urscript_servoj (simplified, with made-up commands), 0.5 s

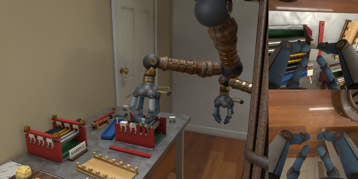R joints -50 -24 51 117 18 -100 -66, 420 -359 725, 0 -1 -100, 32 95 0, 31, tips 0 -25 178, 26 0 179, 0 26 178, -26 0 179. L joints -74 57 113 137 -63 -89 -82, 384 332 909, -10 25 -96, -96 24 17, 39, tips 0 29 179, 25 0 177, 0 -29 179, -24 0 176. Torso joints 414. Base. Camera -462 944 1309, 81 -54 -23, -56 -83 -3
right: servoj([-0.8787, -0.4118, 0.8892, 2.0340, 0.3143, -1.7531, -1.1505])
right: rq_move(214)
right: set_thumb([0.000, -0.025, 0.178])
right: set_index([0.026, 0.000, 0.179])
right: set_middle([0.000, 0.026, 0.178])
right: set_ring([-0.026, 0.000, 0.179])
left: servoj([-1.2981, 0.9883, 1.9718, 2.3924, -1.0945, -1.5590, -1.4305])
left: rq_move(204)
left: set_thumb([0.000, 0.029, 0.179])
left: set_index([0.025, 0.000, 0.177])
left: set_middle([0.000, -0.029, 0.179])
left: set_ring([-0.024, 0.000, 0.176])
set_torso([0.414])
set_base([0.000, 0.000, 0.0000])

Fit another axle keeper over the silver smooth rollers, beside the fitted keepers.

right: servoj([-0.8778, -0.4129, 0.8886, 2.0347, 0.3151, -1.7525, -1.1505])
right: set_thumb([0.000, -0.026, 0.178])
right: set_index([0.027, 0.000, 0.179])
right: set_middle([0.000, 0.025, 0.178])
left: servoj([-1.1958, 1.0061, 2.0029, 2.3485, -1.0424, -1.5917, -1.3746])
left: rq_move(224)
left: set_thumb([0.000, 0.026, 0.178])
left: set_index([0.024, 0.000, 0.176])
left: set_middle([0.000, -0.023, 0.177])
left: set_ring([-0.023, -0.001, 0.175])
